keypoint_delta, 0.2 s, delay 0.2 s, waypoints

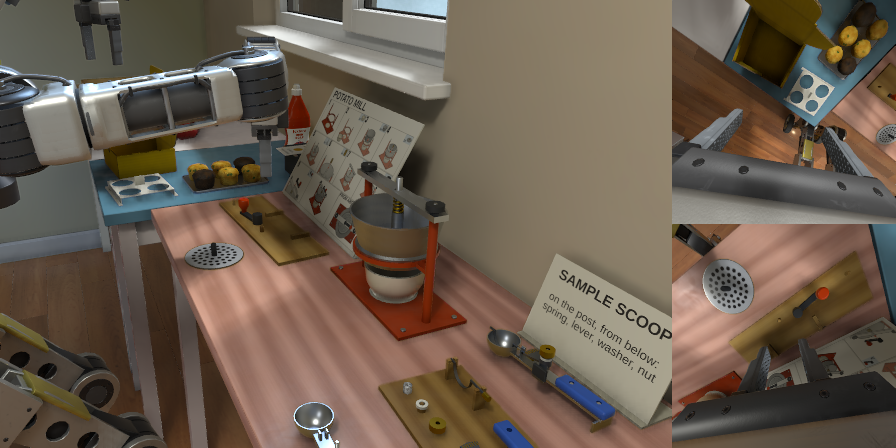R -131 355 1105, 0 100 -1, -12 1 99, 40. L -525 195 1404, 0 100 0, 74 0 -67, 110. Base. Camera 494, 0 39 92, 100 -1 0

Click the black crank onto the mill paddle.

R476560529507501503493499501 L501500500499501500500500501 B500500500
